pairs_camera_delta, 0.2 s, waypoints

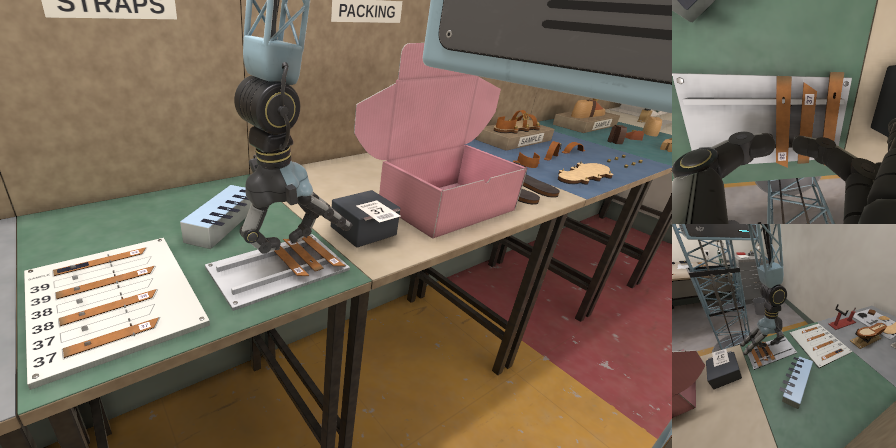R -100 38 823, 4 83 55, 85 -32 42, 19, tips 0 -23 158, 30 124 157, 0 20 160, -30 125 157. Base. Camera 496, 5 -87 -49

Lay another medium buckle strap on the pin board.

position x=+1 y=+7 z=+4 rotation rx=-0.2 ry=-0.2 rz=-0.6 grip=-1 thumb thumb_x=+0 thumb_y=+0 thumb_z=+0 index index_x=+0 index_y=-1 index_z=+1 middle middle_x=+0 middle_y=+0 middle_z=+0 ring ring_x=+0 ring_y=-1 ring_z=+0 | base forward=+0 left=+0 turn_left=+0.0
